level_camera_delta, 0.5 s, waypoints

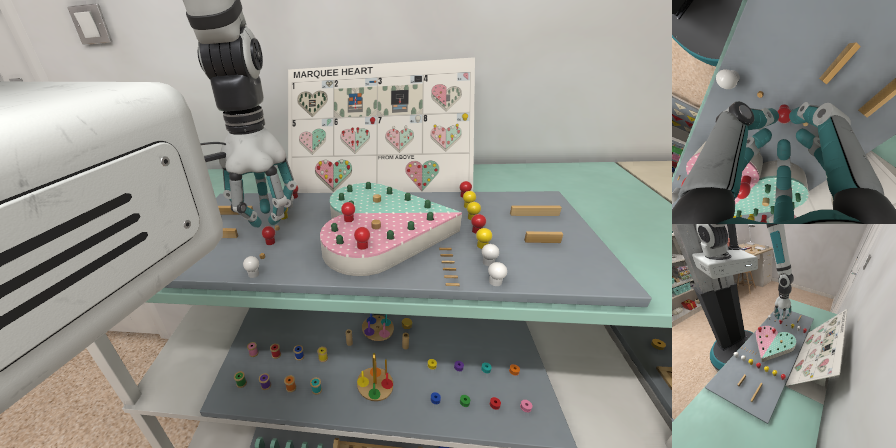R -150 296 544, 0 100 -1, 45 0 89, 32, tips 0 -24 147, 23 -7 146, 14 20 146, -14 19 146, -23 -8 146. Base. Camera 1179, -4 52 85, 100 8 0

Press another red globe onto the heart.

R500509499501500500501i500500500m500500500r501500500l501500500 B500500500
